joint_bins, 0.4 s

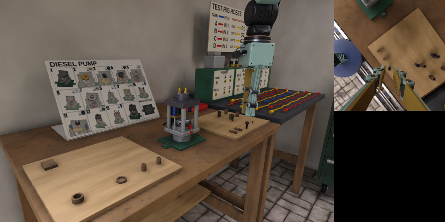R joints 35 26 126 2 29 -84, 506 -328 82, 0 2 -100, 72 -69 -2, 27. Torso joints 50. Camera 141 435 283, 71 -65 -26, -68 -74 1

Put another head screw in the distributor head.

128 130 128 128 125 127 39 128
